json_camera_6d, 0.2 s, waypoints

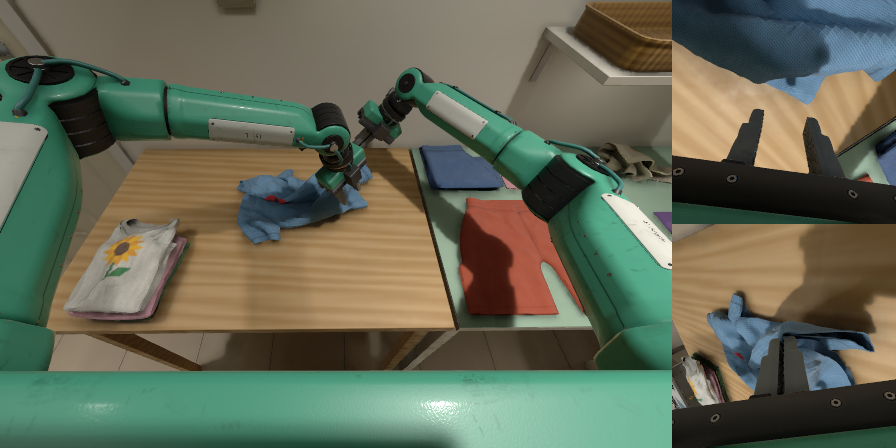R 52 -212 758, -62 47 62, 78 34 52, 3. L 34 -77 679, 23 46 86, 67 -72 21, 39. Base. Head 0 53. Camera 592, 0 -60 -80
{"right": {"position": [0.052, -0.212, 0.758], "rotation": [-0.032, -0.811, 0.585, 0.782, 0.344, 0.520], "gripper": 0.003}, "left": {"position": [0.034, -0.077, 0.679], "rotation": [-0.709, -0.522, 0.474, 0.666, -0.717, 0.206], "gripper": 0.039}, "base": [0.000, 0.000, 0.000], "head": [-0.001, 0.921]}

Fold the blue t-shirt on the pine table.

{"right": {"position": [0.052, -0.212, 0.758], "rotation": [-0.032, -0.811, 0.585, 0.782, 0.344, 0.520], "gripper": 0.003}, "left": {"position": [0.035, -0.077, 0.681], "rotation": [-0.715, -0.515, 0.473, 0.660, -0.721, 0.213], "gripper": 0.039}, "base": [0.000, 0.000, 0.000], "head": [-0.003, 0.921]}
